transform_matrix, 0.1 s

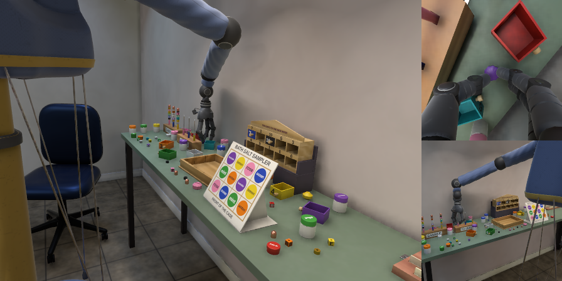R 862 -142 31, 0 0 -100, 100 -2 0, 22, tips 0 -14 174, 15 18 177, -15 45 182. Base. Camera -453 -1041 442, 81 53 -26, 55 -83 4
matrix: 0.018 1.000 0.000 0.862 1.000 -0.018 0.003 -0.142 0.003 0.000 -1.000 0.031; gripper: 0.022; thumb: 0.000 -0.014 0.174; index: 0.015 0.018 0.177; middle: -0.015 0.045 0.182
base: 0.000 0.000 0.000

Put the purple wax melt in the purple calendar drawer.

matrix: 0.018 1.000 -0.001 0.862 1.000 -0.018 0.002 -0.142 0.002 -0.001 -1.000 0.029; gripper: 0.011; thumb: 0.000 -0.010 0.173; index: 0.014 0.009 0.174; middle: -0.015 0.054 0.182
